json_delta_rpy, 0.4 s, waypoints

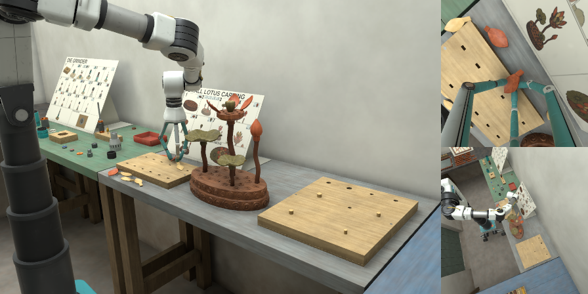R 536 -16 38, -1 2 -100, 49 -87 -3, 20, tips 0 -25 200, 9 5 200, -11 6 200. Base. Camera -303 -1208 543, 63 71 -31, 74 -68 -4

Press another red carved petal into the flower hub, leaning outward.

{"arm": {"position": {"x": 0.2, "y": 0.1, "z": -0.3}, "grip": 0.05, "thumb": {"thumb_x": 0.0, "thumb_y": 0.5, "thumb_z": 0.0}, "index": {"index_x": -6.0, "index_y": -4.0, "index_z": -1.0}, "middle": {"middle_x": 8.1, "middle_y": -4.8, "middle_z": 0.0}}}
